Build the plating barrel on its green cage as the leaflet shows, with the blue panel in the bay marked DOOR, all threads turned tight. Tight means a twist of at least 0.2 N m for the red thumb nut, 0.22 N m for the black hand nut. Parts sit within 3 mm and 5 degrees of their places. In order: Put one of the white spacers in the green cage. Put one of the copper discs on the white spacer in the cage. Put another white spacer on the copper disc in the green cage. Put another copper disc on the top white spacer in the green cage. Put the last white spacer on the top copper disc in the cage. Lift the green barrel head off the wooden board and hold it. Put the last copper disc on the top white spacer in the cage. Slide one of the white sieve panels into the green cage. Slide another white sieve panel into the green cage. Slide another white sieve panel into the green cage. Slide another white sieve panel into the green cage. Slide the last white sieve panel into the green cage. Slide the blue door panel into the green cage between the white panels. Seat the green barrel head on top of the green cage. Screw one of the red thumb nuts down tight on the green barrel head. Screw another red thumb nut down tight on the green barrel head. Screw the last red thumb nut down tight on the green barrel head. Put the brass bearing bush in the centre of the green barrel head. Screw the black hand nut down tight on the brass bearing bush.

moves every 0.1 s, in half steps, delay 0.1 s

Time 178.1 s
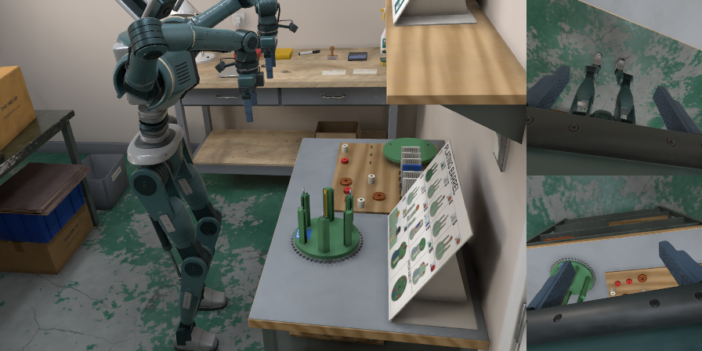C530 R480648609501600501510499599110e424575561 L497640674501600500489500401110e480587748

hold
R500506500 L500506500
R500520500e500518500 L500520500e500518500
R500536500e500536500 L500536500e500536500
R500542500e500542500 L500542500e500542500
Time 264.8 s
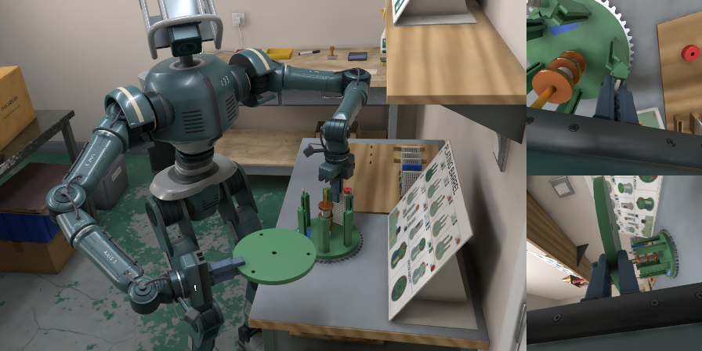C530 R475676467593501537499600500012e375650497 L537698555500600499567501574003e562639627

L500504500500500500513
hold
hold
hold
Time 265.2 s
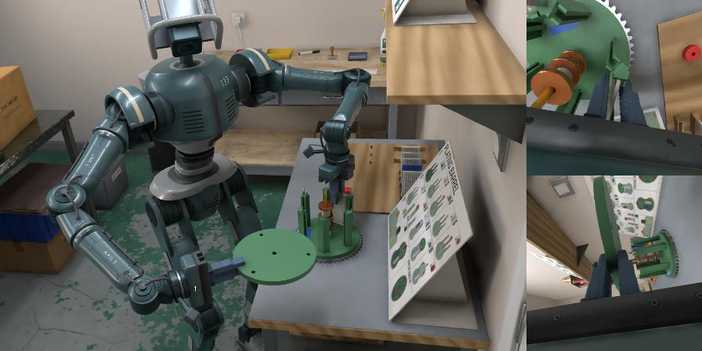C530 R475676467593501537499600500012e375650497 L538699555500600499567501574016e562640627

L501480502
L503450501
L522444510500494500506
L556462524500486500500
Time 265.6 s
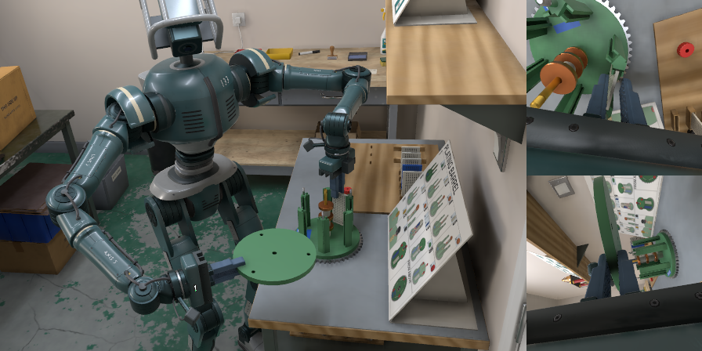C530 R475676467593501537499600500012e375650497 L539690556500600499566501575017e562636629

L584484534500480500500
L594494538500476500500
L595500540500476500500
L597500539500476500500
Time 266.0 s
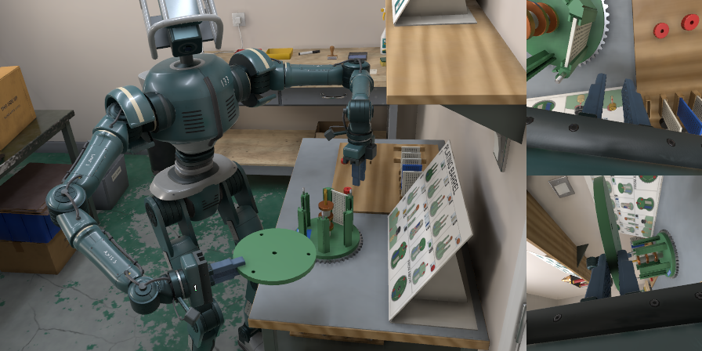C530 R475676467593501537499600500012e375650497 L556688563500600499554501584022e563635637

L600500540502476499500e500490535
L597500539501476497500
L597500539499476498500
L596500542500476500500
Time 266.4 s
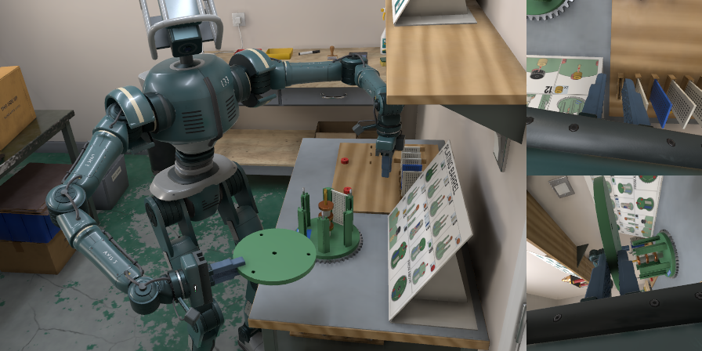C530 R475676467593501537499600500012e374650497 L578688572500600499538501592022e563634646

L590500538500478500500
L573500530499482498500
L550500520501488497500
L522500510
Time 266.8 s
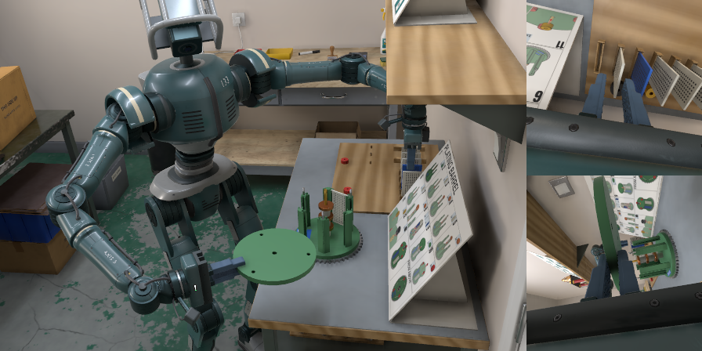C530 R475676467593501537499600500012e374650497 L596688580500600499523501597022e563634648

hold
L500500500
hold
L498514501
L498538501500498500500
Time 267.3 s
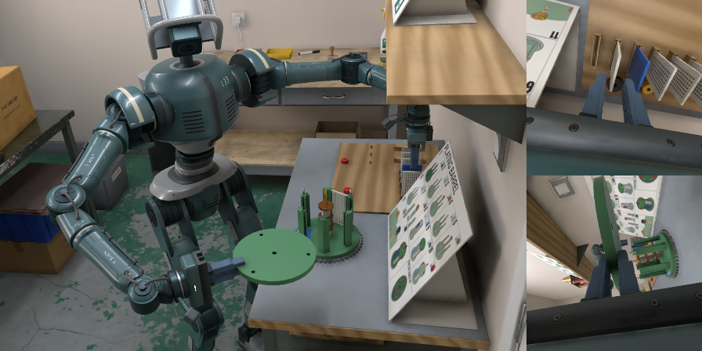C530 R475676467593501537499600500012e374650497 L598688580501600499522501597022e563634648

L499554503
L498556501
L498542501
L500518500
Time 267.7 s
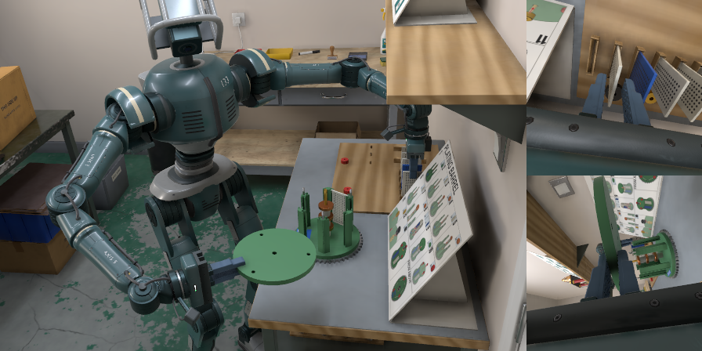C530 R475676467593501537499600500012e374650497 L597699581500600500521500598022e563637647

L500504500
hold
L500500500500500500478
hold
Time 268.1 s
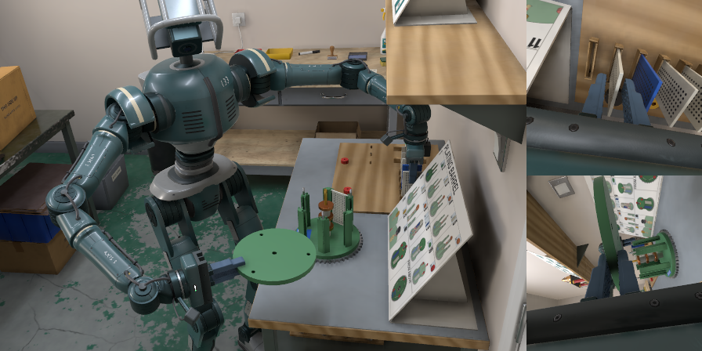C530 R475676467593501537499600500012e374650497 L597701581501600499522500598019e563638647

hold
hold
hold
hold
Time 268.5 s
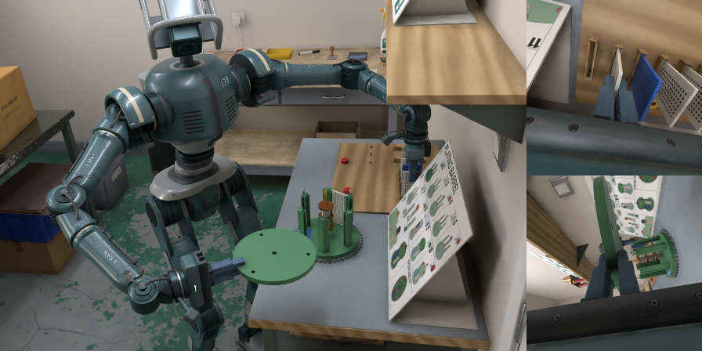C530 R475676467593501537499600500012e374650497 L597701581501600499522500598003e563638647

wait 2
L500472500
L497446499
L481438495500496500500
L459442489500492500500
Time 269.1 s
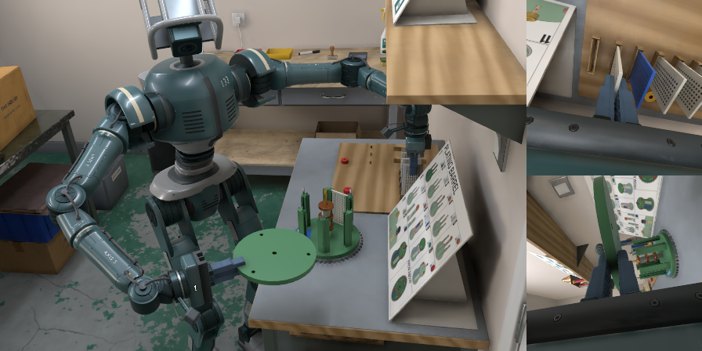C530 R475676467593501537499600500012e374650497 L597694580501600499521501598003e563637648

L438442483500488500500e502476504
L423442478501484502500
L415446475501484502500
L412450472499484503500
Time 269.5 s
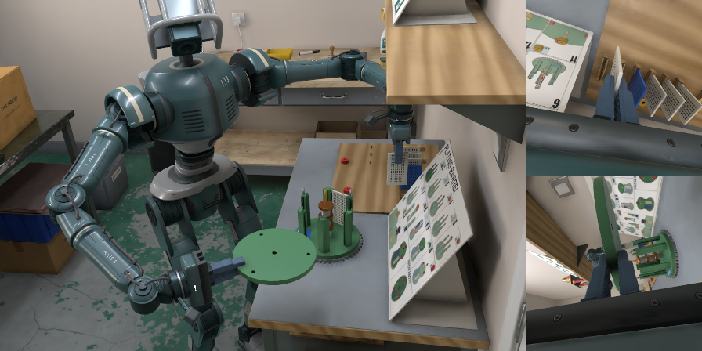C530 R475676467593501537499600500012e375650497 L582681576501600499511501599003e563632649

L409456471498482501500
L406462473500480500500
L405468471501480502500
L404476469501480502500
